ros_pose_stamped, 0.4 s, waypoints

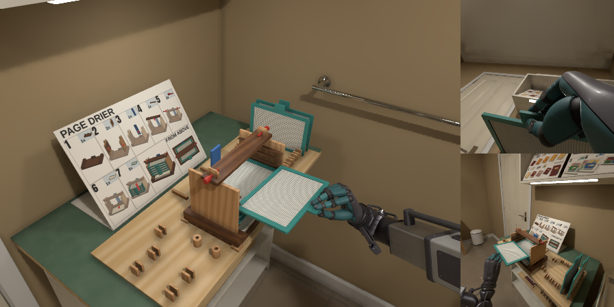R 578 -98 134, 61 79 3, -3 -1 100, 0, tips 15 38 122, 23 54 121, 6 53 123, -7 28 64, -16 31 56. Base. Camera 351 481 695, 54 -61 -57, -74 -67 2
pose: {position: {x: 0.5781, y: -0.0976, z: 0.1341}, orientation: {x: 0.218, y: 0.661, z: 0.678, w: 0.238}}
gripper: {position: 0.0005}
thumb: {thumb_x: 0.0152, thumb_y: 0.0383, thumb_z: 0.1217}
index: {index_x: 0.0227, index_y: 0.0544, index_z: 0.1210}
middle: {middle_x: 0.0063, middle_y: 0.0531, middle_z: 0.1226}
ring: {ring_x: -0.0075, ring_y: 0.0282, ring_z: 0.0642}
little: {little_x: -0.0165, little_y: 0.0305, little_z: 0.0562}
base: {forward: 0.0000, left: 0.0000, turn_left: 0.000}

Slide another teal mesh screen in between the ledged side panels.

pose: {position: {x: 0.5893, y: -0.1034, z: 0.1341}, orientation: {x: 0.204, y: 0.666, z: 0.682, w: 0.224}}
gripper: {position: 0.0000}
thumb: {thumb_x: 0.0166, thumb_y: 0.0612, thumb_z: 0.1107}
index: {index_x: 0.0212, index_y: 0.0454, index_z: 0.1180}
middle: {middle_x: 0.0053, middle_y: 0.0428, middle_z: 0.1174}
ring: {ring_x: -0.0077, ring_y: 0.0284, ring_z: 0.0630}
little: {little_x: -0.0158, little_y: 0.0306, little_z: 0.0567}
base: {forward: -0.0001, left: 0.0000, turn_left: 0.000}
